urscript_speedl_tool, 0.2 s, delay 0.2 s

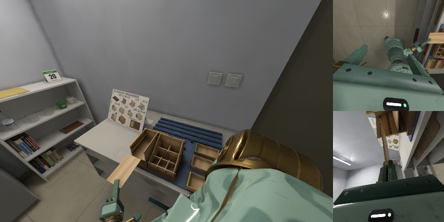R -221 542 242, -24 0 97, 2 100 1, 3. L -420 202 -34, 0 100 0, 62 0 78, 110. Base. Head -51 33. Camera 663, 0 54 84, 100 0 0

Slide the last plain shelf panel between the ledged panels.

speedl(in_tool([0.014, -0.002, 0.017, 0.00, 0.00, 0.00]), a=5) # right
rq_move(254) # right
speedl(in_tool([0.000, 0.000, 0.000, 0.00, 0.00, 0.00]), a=5) # left
rq_move(0) # left
set_base([0.000, 0.000, 0.00])
set_head([0.00, 0.00])
